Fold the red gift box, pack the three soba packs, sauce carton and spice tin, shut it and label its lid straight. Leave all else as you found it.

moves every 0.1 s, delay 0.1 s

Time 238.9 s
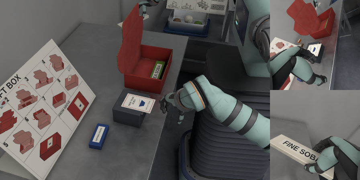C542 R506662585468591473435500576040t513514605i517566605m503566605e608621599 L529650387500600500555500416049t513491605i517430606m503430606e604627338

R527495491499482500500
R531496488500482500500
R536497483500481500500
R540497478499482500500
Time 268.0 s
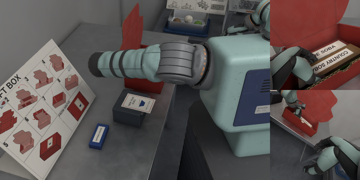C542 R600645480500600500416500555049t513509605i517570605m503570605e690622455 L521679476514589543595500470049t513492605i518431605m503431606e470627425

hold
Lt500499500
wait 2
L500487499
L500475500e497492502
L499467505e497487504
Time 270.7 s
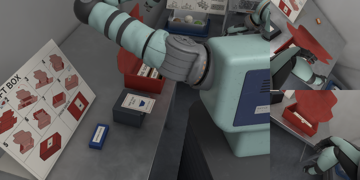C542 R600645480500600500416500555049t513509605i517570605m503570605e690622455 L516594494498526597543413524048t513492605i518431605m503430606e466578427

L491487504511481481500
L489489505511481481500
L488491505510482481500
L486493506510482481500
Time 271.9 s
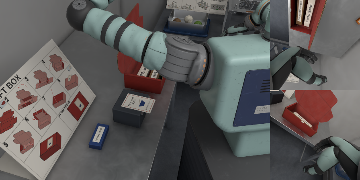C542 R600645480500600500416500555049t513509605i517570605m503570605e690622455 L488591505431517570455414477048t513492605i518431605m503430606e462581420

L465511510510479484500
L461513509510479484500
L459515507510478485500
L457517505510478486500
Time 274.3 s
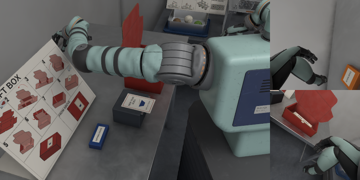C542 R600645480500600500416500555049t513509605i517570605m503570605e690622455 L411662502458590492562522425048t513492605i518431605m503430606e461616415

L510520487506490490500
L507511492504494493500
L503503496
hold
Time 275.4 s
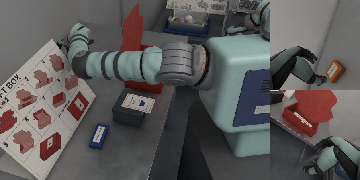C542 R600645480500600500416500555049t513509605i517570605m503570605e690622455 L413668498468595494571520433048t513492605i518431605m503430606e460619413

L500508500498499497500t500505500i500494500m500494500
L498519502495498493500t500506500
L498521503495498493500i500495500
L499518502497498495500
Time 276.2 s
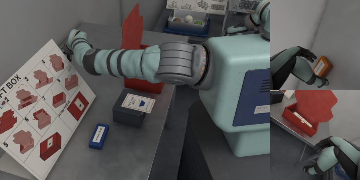C542 R600645480500600500416500555049t513509605i517570605m503570605e690622455 L412682500479597486575507434060t513497605i518424605m503425606e468624423

L501506499
hold
hold
Lt500498500i500502500m500503500
Lt500496500i500504500m500505500
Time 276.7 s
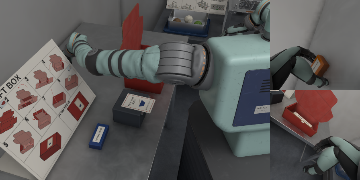C542 R600645480500600500416500555049t513509605i517570605m503570605e690622455 L412684500479597486575507434060t513497605i518425605m503425606e469624424

Li500504500
Lt500496500i500505500m500505500
Lt500496500i500505500m500505500
Li500505500m500505500
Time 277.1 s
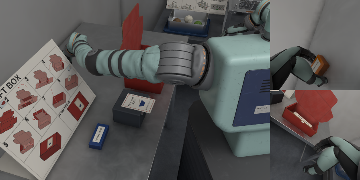C542 R600645480500600500416500555049t513509605i517570605m503570605e690622455 L412684500479597486575507434049t513492605i518431605m503432606e469624424

Lt500496500i500505500m500506500
Lt500496500i500505500m500506500
Lt500496500i500505500m500506500
Lt500496500i500505500m500506500
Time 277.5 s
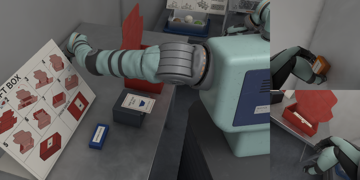C542 R600645480500600500416500555049t513509605i517570605m503570605e690622455 L412684500479597486575507434039t513489605i518437605m503438606e469624424

Lt500501500i500506500m500501500
Lt500497500i500502500m500502499
Lt500488498i500505498m500504498
Lt501480497i499509498m500506498
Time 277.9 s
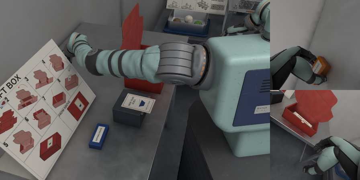C542 R600645480500600500416500555049t513509605i517570605m503570605e690622455 L412684500479597486575507434037t513489605i518439605m503440605e469624424

Lt501479496i499511497m500507498
Lt501479496i500512498m501508498
Li500513497m501509498
hold
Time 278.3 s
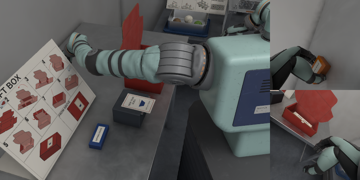C542 R600645480500600500416500555049t513509605i517570605m503570605e690622455 L412684500479597486575507434035t513487605i518440605m504440606e469624424

hold
R509499503 L502484498
R517499507 L504469498
R520498508 L512460498501501500500e486484486
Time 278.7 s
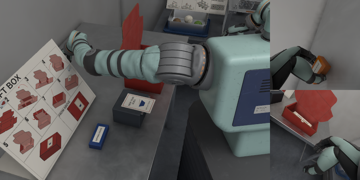C542 R603645482500600500416500554049t513509605i517570605m503570605e693621453 L413678500478597486575507434035t513487605i518440605m504440606e466622421

R520498508 L520456498503502500500e484482482
R520499509 L525455498504503500500
R519499509 L528455498504504499500
R519499509 L529455498504504499500
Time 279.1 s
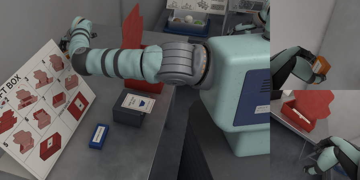C542 R612645487500600500416500554049t513509605i517570605m503570605e698619448 L424657499478597494571512431035t513487605i518440605m504440606e459615412

R520499509 L530454498504505499500
R520499509 L530454496503508499500
R519498508 L529454494503510498500
R519498508 L529454493503512498500
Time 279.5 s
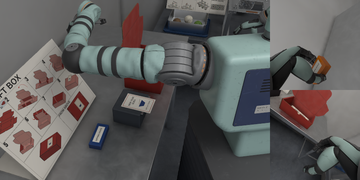C542 R620645490500600500416500554049t513509605i517570605m503570605e703617444 L435640498478598501564515424035t513487605i518440605m504440606e455606405

R519498508 L529455493502513498500
R519499508e505501493 L529455493502514497500
R519499509 L529455493502514497500
R519499509 L529455493502514497500
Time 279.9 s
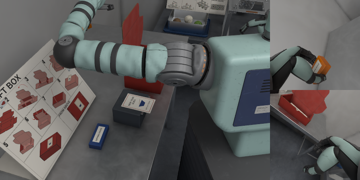C542 R628645494500600500416500554049t513509605i517570605m503570605e706616440 L448622496481598508547516414035t513487605i518440605m504440606e453597400

R518498508 L526457494502513497500
R511499504 L516472495502508498500
L506489498t502479495m500508497
hold
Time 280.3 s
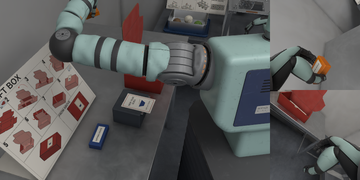C542 R633645497499600500416500554049t513509605i517570605m503570605e707615438 L455610494485598513537518409035t513487605i518440605m504440606e453591398

hold
hold
L501498498
R501498498
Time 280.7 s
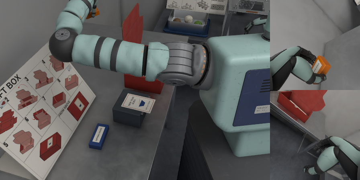C542 R633645497500600500416500554049t513509605i517570605m503570605e707615438 L455610495485598513537517409035t513487604i518440605m503440605e453591398

hold
hold
R500499499
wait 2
B500499502
B500496507
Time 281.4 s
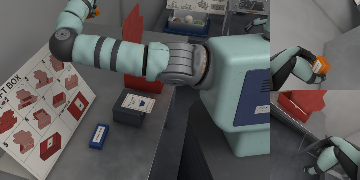C542 R633645497500600500416500554049t513509605i517570605m503570605e707615438 L455610494485598513537517409035t513487604i518440605m503440605e453591397

B501491516
B502486525
B502482533
B502477541
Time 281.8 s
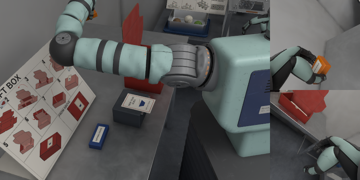C542 R630645500500600500413500549049t513509605i517570605m503570605e708615448 L453611487485598512542517411035t514487604i518440605m503440605e457591389

B503473548
B504470555
B505466562
B505463567
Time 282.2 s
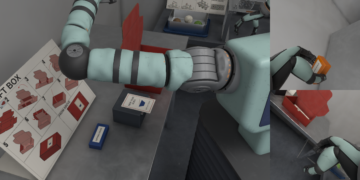C542 R622645508500600500406500535049t513509605i517570605m503570605e707615471 L449610468483598509556518419035t514487604i518440605m503440605e469591371

R502499500 B506460571
B506458575
B506457579
B507456580
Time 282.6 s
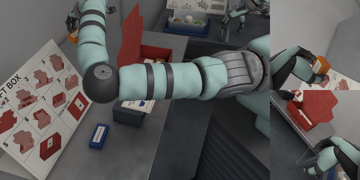C542 R609645518500600500401500514049t513509605i517570605m503570605e700615501 L449610441481598505572517433035t514487604i518440605m503440605e491592350

B507455581
B507455582
B507456581
B507457578
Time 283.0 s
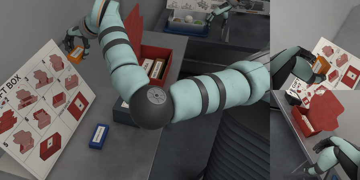C542 R592645525500600500401500489049t513509605i517570605m503570605e684615531 L456610411481598501587517453035t514487604i518440605m503440605e519592333

B506458576
B505460573
B505462568
B505465563
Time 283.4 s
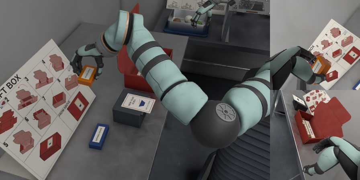C542 R575645528500600500406500466049t513509605i517570605m503570605e664615554 L469610386481598496595518474035t514487604i518440605m503440605e548591324

B505468558
B504472551
B503476543
B502480535
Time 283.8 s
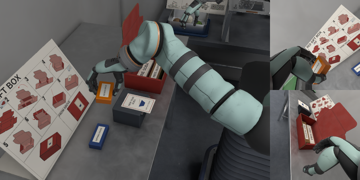C542 R563645528500600499413500451049t513509605i517570605m503570605e647615567 L482610370482598493598517490035t514487604i518440605m503440605e568591322

B501485527
B501490519
B501494511
Lt500479496
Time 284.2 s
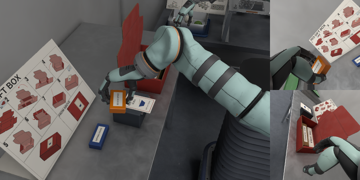C542 R557645527500600500417500444049t513509605i517570605m503570605e640615572 L489610363482598491598518498035t514487604i518440605m503440605e577591322

hold
hold
hold
hold
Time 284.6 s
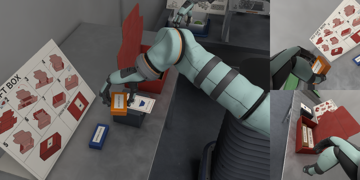C542 R557645526500600500417500444049t513509605i517570605m503570605e640615572 L489610363482598492598517498035t513487604i518440605m503440605e577591322

hold
hold
hold
L506507520499502500500
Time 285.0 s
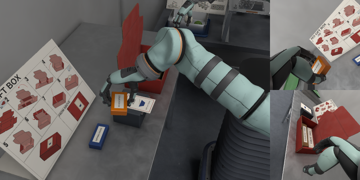C542 R557645527500600500417500444049t513509605i517570605m503570605e640615572 L489610363482598491598517498035t513487604i518440605m503440605e577591322

L510515540498504499500
L512517547497505499500
L512517548497506499500
L512518548498506499500
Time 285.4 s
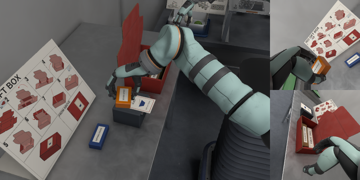C542 R557645527500600500417500444049t513509605i517570605m503570605e640615572 L492617379483598489598516492035t513487604i518440605m503440605e569598328

L512518547498505499500
L512518546498505499500
L512518546498506499500
L512517547498506500500
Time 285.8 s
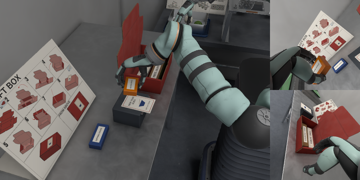C542 R557645527500600500417500444049t513509605i517570605m503570605e640615572 L497626400484598487598514483035t513487604i518440605m503440605e559605338

L512517547498506499500
L511518546498506499500t502479496
L511518546498505499500
L511518547498505499500
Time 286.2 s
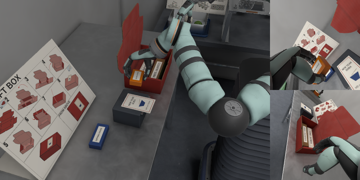C542 R557645527500600500417500444049t513509605i517570605m503570605e640615572 L501635421483597484596512474035t513488604i518440605m503440605e551611353

L511517547498505500500
L510516547498504500500
L508516547499504500500
L507516547499503499500
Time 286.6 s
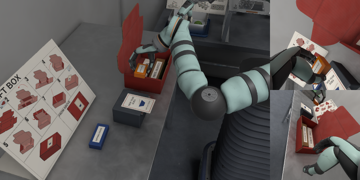C542 R557645527500600500417500444049t513509605i517570605m503570605e640615572 L505643442483597482594510468035t513488604i518440605m503440605e546617372

L506515547499503499500
L506515546500503500500
L505516543500503501500
L502518536
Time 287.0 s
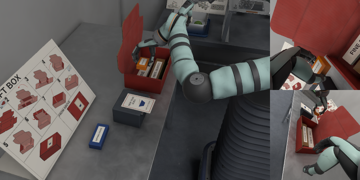C542 R557645527500600500417500444049t513509605i517570605m503570605e640615572 L508650463484597480593508464035t513488604i518440605m503440605e546620391

L499519530500501500500
L497521524
L495521518501501500500
L496512509
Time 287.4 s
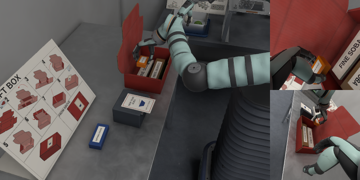C542 R557645527500600500417500444049t513509605i517570605m503570605e640615572 L507660476484596479592508462035t513488604i518440605m503440605e549623403

hold
hold
hold
L500499498
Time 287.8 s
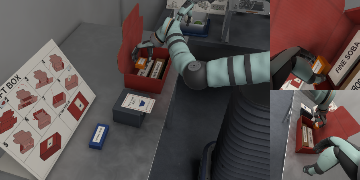C542 R557645527500600500417500444049t513509605i517570605m503570605e640615572 L506662478483597480592508462035t513488604i518440605m503440605e549623403

hold
L500506499
L500519499
L500527499
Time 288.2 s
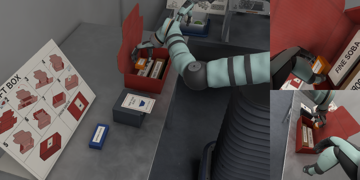C542 R557645527500600500417500444049t513509605i517570605m503570605e640615572 L506665478483597480592508462035t513488604i518440605m503440605e550625403

L500528499500499501500
L501523499
L502517499
L501509499
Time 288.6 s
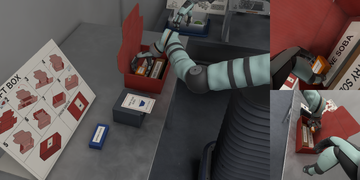C542 R557645527500600500417500444049t513509605i517570605m503570605e640615572 L505677478483596480592508463035t513488604i518440605m503440605e552629405

L501503499
hold
hold
hold
hold
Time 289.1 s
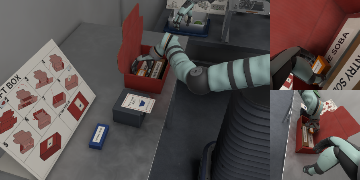C542 R557645527500600500417500444049t513509605i517570605m503570605e640615572 L505679478483596480592509463035t513488604i518440605m503440605e553630405

L501498498
L500499497
L500499497
hold
hold
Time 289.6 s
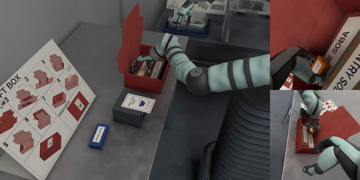C542 R557645527500600500417500444049t513509605i517570605m503570605e640615572 L505679477483596480592509462035t513488604i518440605m503440605e553630404

Lt501484497i500509498m500505499
Lt500494500i500503500m500502500
Lt500501500i500499500m500499500
Lt500501500i500499500
Lt500501500i500498500m500498500
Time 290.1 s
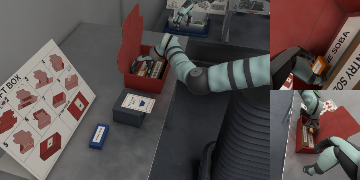C542 R557645527500600500417500444049t513509605i517570605m503570605e640615572 L505679477483596480592509463038t513490605i518438606m503439606e553630404

Lt500502500i500498500m500498500
Lt500504500i500496500m500496500
hold
Lt500499500i500496500m500496500
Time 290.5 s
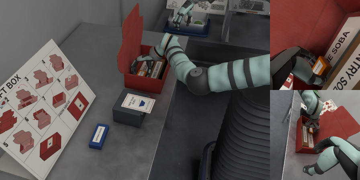C542 R557645527500600500417500444049t513509605i517570605m503570605e640615572 L505679477483596480592509463045t513493605i518435606m503435606e553630404

Lt500497500
hold
Lt500498500
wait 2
L503482498t499505500i500494500m500494500e495491498
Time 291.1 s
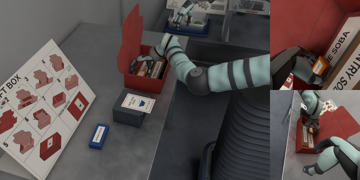C542 R557645527500600500417500444049t513509605i517570605m503570605e640615572 L505679477483596480592509463045t513490605i518433606m503433606e553630404

L507465496t499510500i500489500m500489500
L514456493
L519455488501500499500m500494499
L514467471503499498500
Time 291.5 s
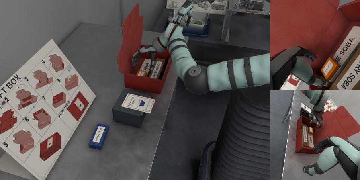C542 R557645527500600499417500444049t513509605i517570605m503570605e640615572 L511662475483597481592509462064t512499605i518422606m503422606e549626399

L506481454505498497500e494500454
L501492446506497496500e498501445
L498498444507497495500e504502443
L495500444507497495500e509500443
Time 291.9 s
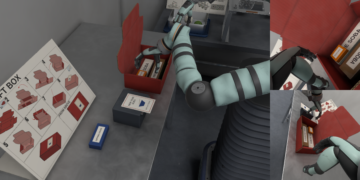C542 R557645527500600499417500444049t513509605i517570605m503570605e640615572 L512658454488599490594508466066t512500605i518422606m503422605e549626376

L492500445507498496500e512497445
L484500449507498496500
L474500452507497496500
L467499456507497496500
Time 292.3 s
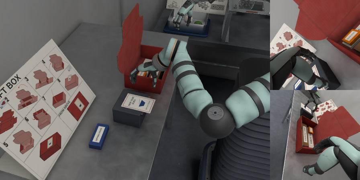C542 R557645527500600500417500444049t513509605i517570605m503570605e640615572 L505658432494600501595506470066t512500605i518422606m503422605e555624354

L463499460507497496500
L462499461508497496500
L462499461508498497500
L461500463507498497500
